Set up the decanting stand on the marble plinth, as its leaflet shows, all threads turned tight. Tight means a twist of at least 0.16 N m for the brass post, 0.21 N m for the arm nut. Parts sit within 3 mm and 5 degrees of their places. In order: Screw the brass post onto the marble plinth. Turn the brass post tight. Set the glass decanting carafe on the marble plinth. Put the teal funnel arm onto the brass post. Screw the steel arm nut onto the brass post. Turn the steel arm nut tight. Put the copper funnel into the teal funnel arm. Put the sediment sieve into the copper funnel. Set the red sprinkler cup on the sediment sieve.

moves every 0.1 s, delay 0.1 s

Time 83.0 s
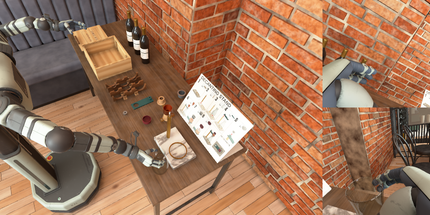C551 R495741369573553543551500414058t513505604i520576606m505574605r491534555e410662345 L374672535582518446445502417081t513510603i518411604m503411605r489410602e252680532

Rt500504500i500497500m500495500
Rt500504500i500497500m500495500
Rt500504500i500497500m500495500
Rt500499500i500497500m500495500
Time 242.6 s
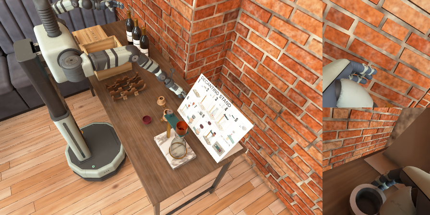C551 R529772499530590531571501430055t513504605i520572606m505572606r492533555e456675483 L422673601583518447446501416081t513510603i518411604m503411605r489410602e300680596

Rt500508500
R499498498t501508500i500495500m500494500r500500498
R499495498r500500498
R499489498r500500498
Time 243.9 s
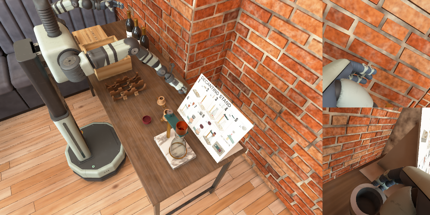C551 R529760499530590531571501430052t513506605i520571605m505571605r492534548e457663482 L422673601583518447446501416081t513510603i518411604m503411605r489410602e300680596

Rr500501499
R499499498
R496496496
R491491493e497487503
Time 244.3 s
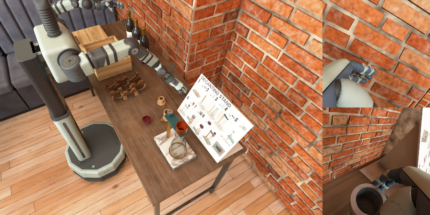C551 R529760499530590531571501430052t513506605i520571605m505571605r492535547e457663482 L422673601583518447446501416081t513510603i518411604m503411605r489410602e300680596

R483483489e496475501
R476476485e496467497
R473473483e495464494
R473474483e494467493
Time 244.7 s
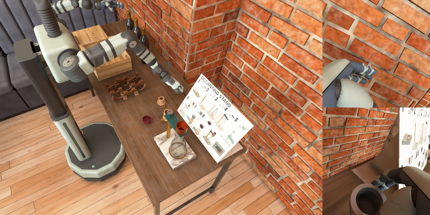C551 R521752495530590532571501430052t513506605i520571605m505571605r492536547e455653482 L422673601583518447446501416081t513510603i518411604m503411605r489410602e300680596

R480481487500500500500
R488489492
R495495496
R498498498
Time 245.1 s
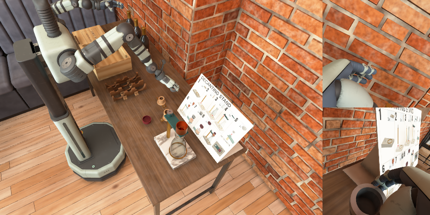C551 R514745490531590532571501430052t513506605i520571605m505571605r492536547e453642479 L422672600583518447446502416081t513510603i518411604m503411605r489410602e300680596

hold
hold
hold
B494498500
B483494500
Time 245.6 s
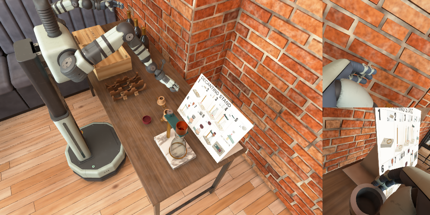C551 R514745490530590532571501430052t513506605i520571605m505571605r492536547e453641479 L422672600583518447446501416081t513510603i518411604m503411605r489410602e300680596

B470489499
B458485499
B449482499
B443480499
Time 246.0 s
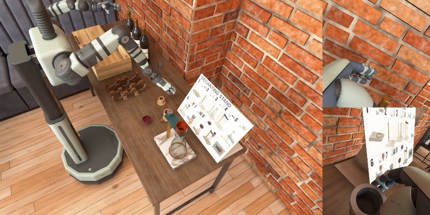C551 R507746482530590531571501430052t513506605i520571605m505571605r492536547e445641470 L415673592582518446445501416081t513510603i518411604m503411605r489410602e292680587

B439479499
B438479499
B440479499
B445480499
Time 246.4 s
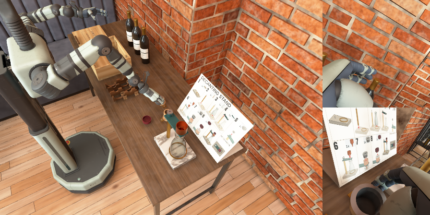C551 R489745460531590532571501429052t513506605i520571605m505571605r492536547e428641450 L397672571582518446445502416081t513510603i518411604m503411605r489410602e275680567

B451483499
B460486499
B471490499
B484494500
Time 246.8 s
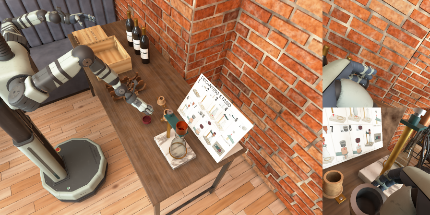C551 R474745442531590532571501429052t513506605i520571605m505571605r492536547e413642432 L383672553582518446445502417081t513510603i518411604m503411605r489410602e262679551

hold
hold
hold
hold
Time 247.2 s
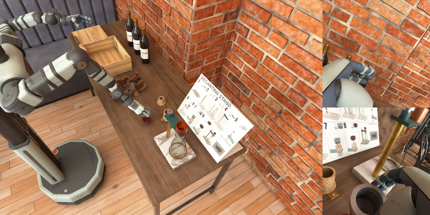C551 R472746440530590531571501429052t513506605i520571605m505571605r492536547e411642429 L381673551582518446445501416081t513510603i518411604m503411605r489410602e259679547

hold
hold
hold
hold
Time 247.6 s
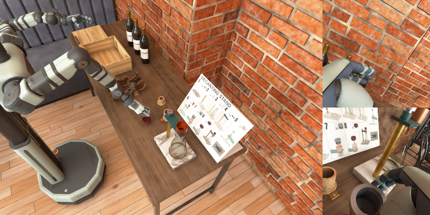C551 R472745440531590532571501429052t513506605i520571605m505571605r492536547e411641429 L381672550582518446445502417081t513510603i518411604m503411605r489410602e259680547

hold
hold
R500493496
R502485493
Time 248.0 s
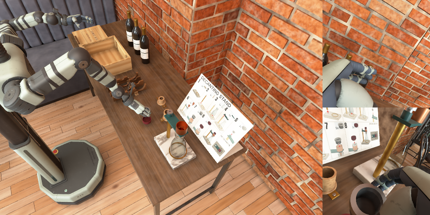C551 R472745440530590531571501429052t513506605i520571605m505571605r492536547e411641429 L381673551582518446445501417081t513510603i518411604m503411605r489410602e259680547

R505474489
R508463487
R510454484
R511449482
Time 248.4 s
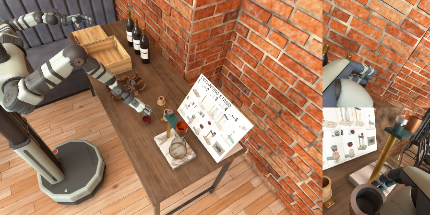C551 R474735437531590532571501429052t513506605i520571605m505571605r492536547e409633425 L381672550582518446445502417081t513510603i518411604m503411605r489410602e259680547

R512447481499500500500
R511447481
R511447481
R513448480500501500500
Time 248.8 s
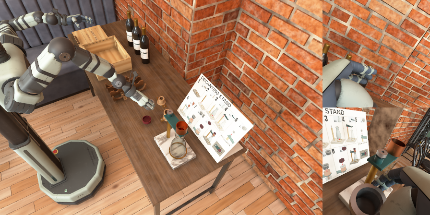C551 R479714430531590531571500430052t513506605i520571605m505571605r492536547e403620415 L381672550582518446445502417081t513510603i518411604m503411605r489410602e259680547

R517453475
R521460468
R526473461
R531485457
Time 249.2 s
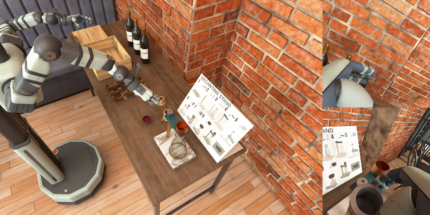C551 R488693419531590531571500429052t513506605i520571605m505571605r492536547e399612403 L381672551582518446445501417081t513510603i518411604m503411605r489410602e259680547

R533496454499500500500
R533504454
R532510456
R531513457
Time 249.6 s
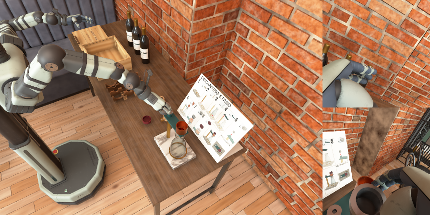C551 R501692403530590530571500429052t513506605i520571605m505571605r492536547e405617396 L381672550582518446445502417081t513510603i518411604m503411605r489410602e259680547

R528516461
R524516467
R517512477
R510507485
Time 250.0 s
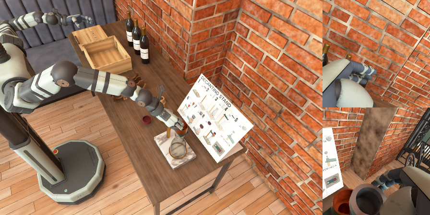C551 R514699387530590530571500429052t513506605i520571605m505571605r492536547e414628390 L381672550582518446445502417081t513510603i518411604m503411605r489410602e259680547

R503502493
R499500498
hold
hold
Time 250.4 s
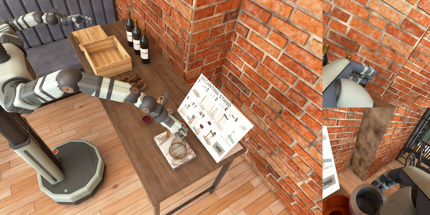C551 R517701383531590530571500429052t513506605i520571605m505571605r492536547e416632388 L381672550582518446445502417081t513510603i518411604m503411605r489410602e259680547

hold
hold
R499499500
R498499501
hold
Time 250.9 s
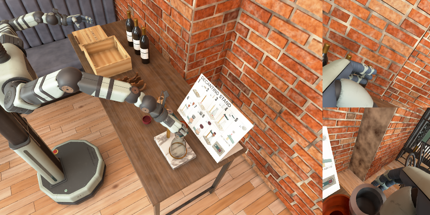C551 R517701383531590530571500429052t513506605i520571605m505571605r492536547e416632388 L381672550582518446445502417081t513510603i518411604m503411605r489410602e259680547

hold
hold
R501499506
R504499513
R507499519
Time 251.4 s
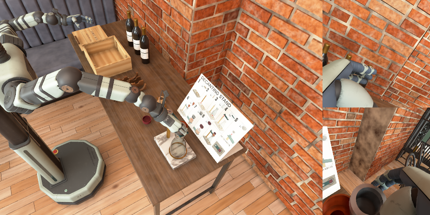C551 R517701385531590530571500429052t513506605i520571605m505571605r492536547e417633390 L381672550582518446445502417081t513510603i518411604m503411605r489410602e259680547

R507501521
R505503515500499500500
R502504507
R500503501500500500500
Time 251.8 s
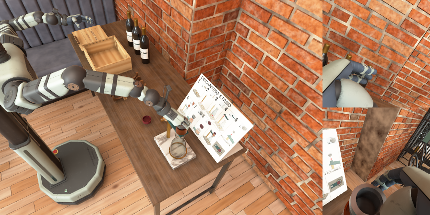C551 R520702392531590530571499429052t513506605i520571605m505571605r492536547e418636394 L381673551582518446445501417081t513510603i518411604m503411605r489410602e259680547

hold
hold
hold
R499500500
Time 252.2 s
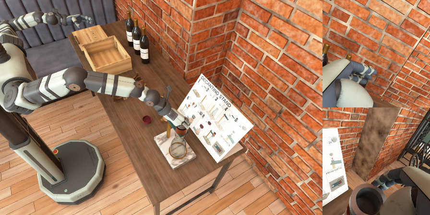C551 R521703392531590530571499429052t513506605i520571605m505571605r492536547e419637394 L381672550582518446445502417081t513510603i518411604m503411605r489410602e259680547

R499501500
R499503500
R498504500
R498505499
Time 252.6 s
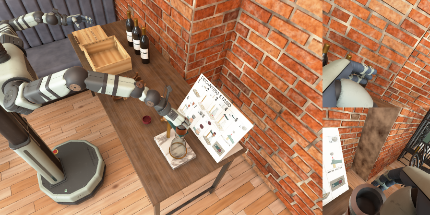C551 R521704393531590530571499429052t513506605i520571605m505571605r492536547e419637395 L381672550582518446445502417081t513510603i518411604m503411605r489410602e259680547

R498505499
R499505499
R499504499
R498504499
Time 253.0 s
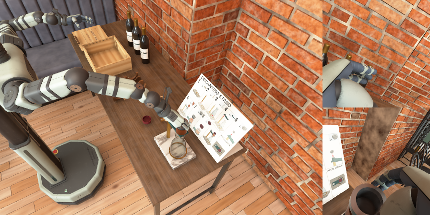C551 R520706393531590530571499429052t513506605i520571605m505571605r492536547e419638395 L381672550582518446445502417081t513510603i518411604m503411605r489410602e259680547

R498504499
R498505498
R498505498
R498505499
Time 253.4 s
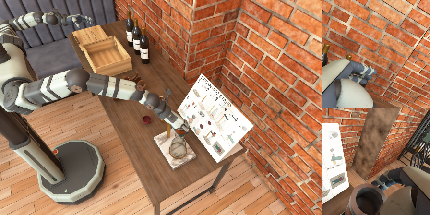C551 R520708392531590530571499429052t513506605i520571605m505571605r492536547e420639394 L381672550582518446445502417081t513510603i518411604m503411605r489410602e259680547

R498504499
R498504499
hold
R499499499
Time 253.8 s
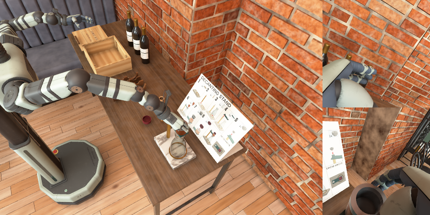C551 R520710392531590530571499429052t513506605i520571605m505571605r492536547e420639394 L381672550582518446445502417081t513510603i518411604m503411605r489410602e259680547

hold
hold
hold
R498499500
hold
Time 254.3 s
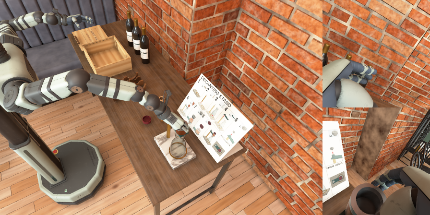C551 R520710392531590530571499429052t513506605i520572605m505571605r492536547e420639394 L381672550582518446445502417081t513510603i518411604m503411605r489410602e259680547

Rt500506500i499497500m501497500
Rt500502500i500499500m500499500
Rt500499500i500501500m499500500
Rm500501500
Rt500499500i500501500m500501500
Rt500499500i500501500m500501500
Rt500497500i500503500m500503500
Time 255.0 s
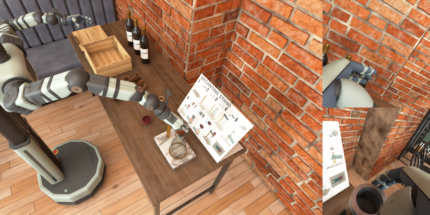C551 R520710392531590530571499429056t513505605i520573605m505573605r492536547e420639394 L381672550582518446445502417081t513510603i518411604m503411605r489410602e259680547

Rt500493500i500507500m500508500r500499502
Rt500490500i500509500m500510500r500499504
Rt500493500i500507500r500498505
Rr500499505
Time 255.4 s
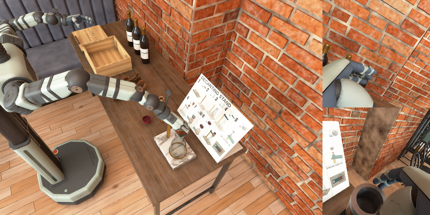C551 R520710392531590530571499429073t513496605i520582605m505581605r492534550e420639394 L381672550582518446445502417081t513510603i518411604m503411605r489410602e259680547

Rr500500504
Rr500500503
hold
R498498498
R497494497
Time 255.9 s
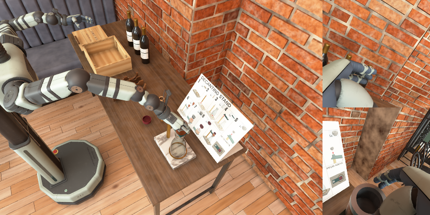C551 R520710392531590530571499429076t513495605i520583605m505583605r492534555e420639394 L381672550582518446445502417081t513510603i518411604m503411605r489410602e259680547

R494488495
R486479495
R478473498
R466480513
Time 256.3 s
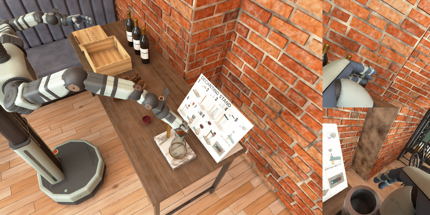C551 R518705391531590530571500429076t513495605i520583605m505583605r492534555e417634393 L381673550582518446445501417081t513510603i518411604m503411605r489410602e259680547

R456492529500499499500
R452499539501499499500
R452501540502499498500
R452505539503498498500
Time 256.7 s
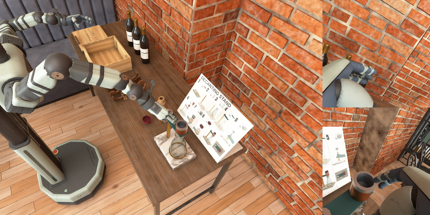C551 R501700401532590531572499430076t513495605i520583605m505583605r492534555e407620394 L381672550582518446445502417081t513510603i518411604m503411605r489410602e259680547

R454511538504497497500
R461527531505495495500
R469544524507494494500
R478556517509493494500
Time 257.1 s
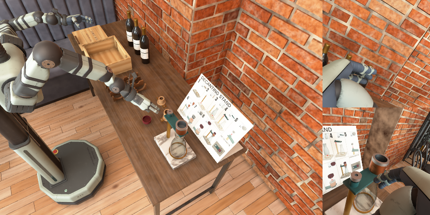C551 R482705417535586537574499433076t513495605i520583605m505583605r492534555e401613398 L381672550582518446445502417081t513510603i518411604m503411605r489410602e259680547

R484562513510493493500
R486563510510493493500
R485562510509493493500
R485561511509493493500
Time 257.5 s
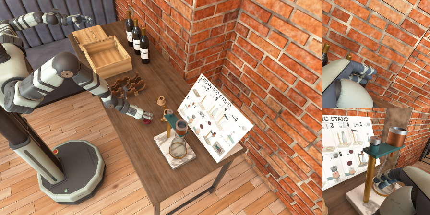C551 R473729424538576552580500440076t513495605i520583605m505583605r492534555e413628400 L381673550582518446445501417081t513510603i518411604m503411605r489410602e259679547

R485560511510493493500
R487552510509493494500
R489543508507494495500e507550526
R492529507505496497500e502536521
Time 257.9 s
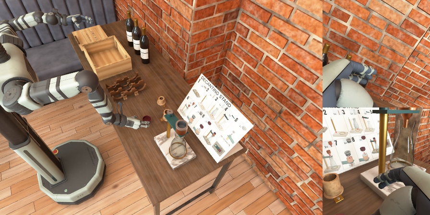C551 R467753428540565564585500447076t513495605i520583605m505583605r492534555e423652405 L381672550582518446445502417081t513510603i518411604m503411605r489410602e259680547

R494518504504497498500e501525510
R497508501e500512505
hold
hold
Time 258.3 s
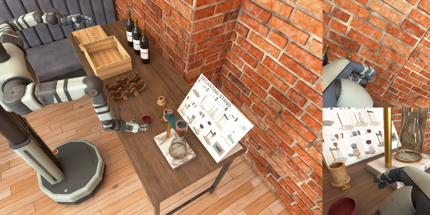C551 R465762430540560569587500451076t513495605i520583605m505583605r492534555e423664411 L381672551582518446445502417081t513510603i518411604m503411605r489410602e259679547

hold
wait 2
R500499498
hold
hold
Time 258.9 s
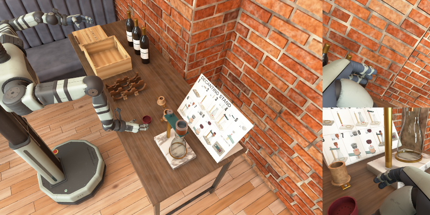C551 R465762430540560569587500451076t513495605i520583605m505583605r492534555e423664411 L381672550582518446445502417081t513510603i518411604m503411605r489410602e259680547

hold
R502504503
R505509509t500504501i500498501m500497500
R509516517500501500500t500500499i500499500m500499500
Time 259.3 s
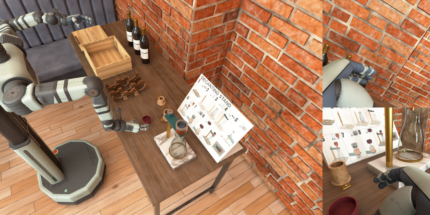C551 R466763431539560569587500451076t513495605i520583605m505583605r492534555e423664411 L381672550582518446445502417081t513510603i518411604m503411605r489410602e259680547

R512520522t500501500
R512520521t500504501i500497500m500498500r500500499
R510516518t500499500i500501500m500501500r500500501
R507511514
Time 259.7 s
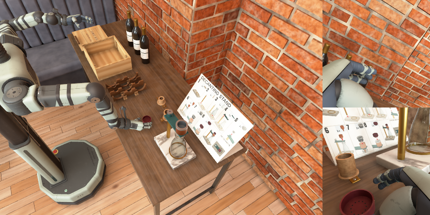C551 R471771440540560569587500450071t513498605i520581606m505581605r492534555e424672410 L381673550582518446445501417081t513510603i518411604m503411605r489410602e259680547

R505507509t500498499r500500501
R502504504
hold
hold
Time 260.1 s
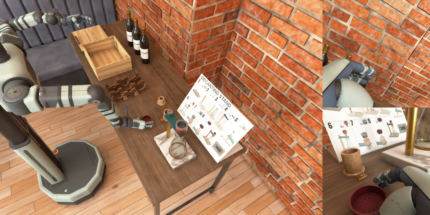C551 R473774444540560569587500450074t513496605i520583606m505583605r492534556e423677411 L381672550582518446445502417081t513510603i518411604m503411605r489410602e259680547

hold
Rt500503500i500498500m500497500
Rt500505500i500496500m500495500
hold
Rt500504500i500497500m500495500
Rt500504500i500497500m500495500
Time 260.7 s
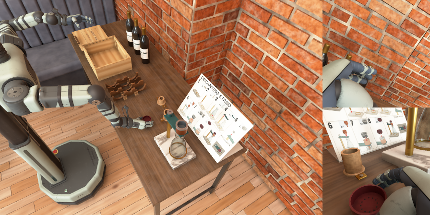C551 R473774444540560569587500450065t513501605i520579606m505578605r492534556e423677411 L381672550582518446445501417081t513510603i518411604m503411605r489410602e259680547

Rt500504500i500497500m500495500
Rt500504500i500497500m500495500
Rt500504500i500497500m500495500
Rt500504500i500497500m500495500
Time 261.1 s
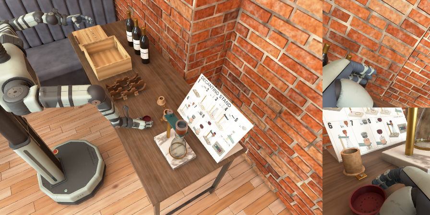C551 R473774444540560569587500450056t513505605i520576606m505572605r492534556e423677411 L381672550582518446445501417081t513510603i518411604m503411605r489410602e259680547

Rt500499500i500497500m501500500
Ri500497500
Ri500497500
Ri500497500
Ri500496500m499500500
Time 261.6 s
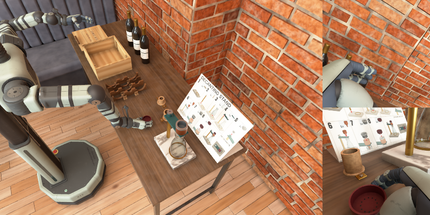C551 R473774444540560569587500450054t513504605i520571606m506572605r492534556e423677411 L381672550582518446445502417081t513510603i518411604m503411605r489410602e259680547

hold
Rt500502500i500501500m499498500
Rt500508500i500499500m500496500r500500498
Rt500512500i499497500m500494499
Rt500511500i499495500r500500497
Rt500511499i499493499m500493498
R500497499m500493499r500500498
R500493499m500494499r500500498
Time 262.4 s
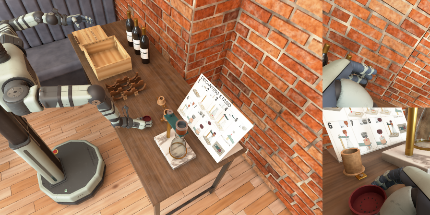C551 R473774444540560569587500450051t513506605i520569605m505569605r492534552e423677411 L381672550582518446445501417081t513510603i518411604m503411605r489410602e259680547

R500485499t501512500i500495500r500500498
R499477498
R499476498r500500498
R499480499
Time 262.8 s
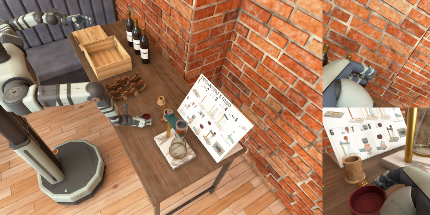C551 R473767444540560569587500450051t513506605i520569605m505569605r492534550e424672410 L381672550582518446445501417081t513510603i518411604m503411605r489410602e259680547

R500487499
R500494499t501512499r500501498
hold
hold
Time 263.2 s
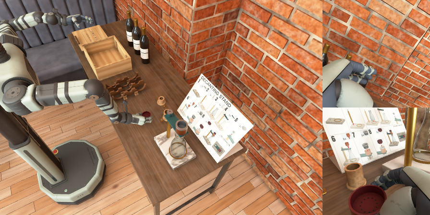C551 R473763444540560569587500450051t513506605i520569606m505569605r492534548e424666409 L381672550582518446445502417081t513510603i518411604m503411605r489410602e259680547

hold
R500493497500501500500r500501499
R502485495
R504471491500502500500
R505460487500503500500e497464488
